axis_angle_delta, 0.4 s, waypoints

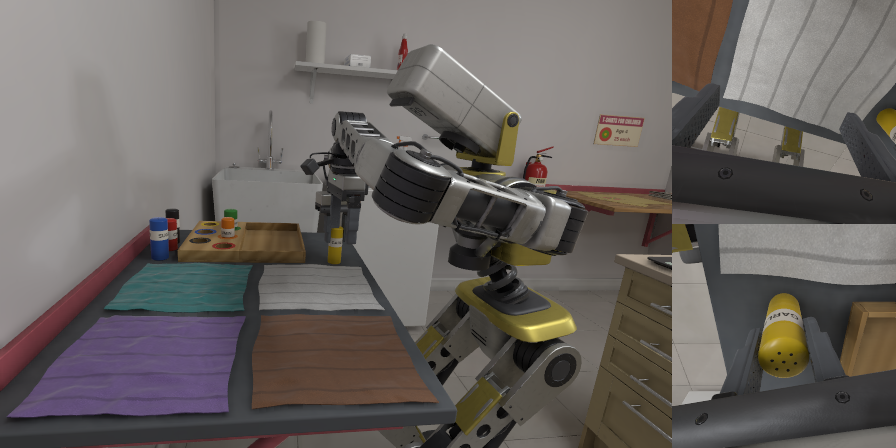R 294 -221 71, 0 -1 -100, 99 11 0, 35. L 341 -17 149, 0 0 -100, 0 -100 0, 110. Base. Camera 581 743 363, -27 -93 -25, -96 27 6

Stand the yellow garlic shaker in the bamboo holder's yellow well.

right position: 0.1 0.0 0.8; gripper: 2.9
left position: 0.0 0.0 0.0
base: 0.0 0.0 0.0
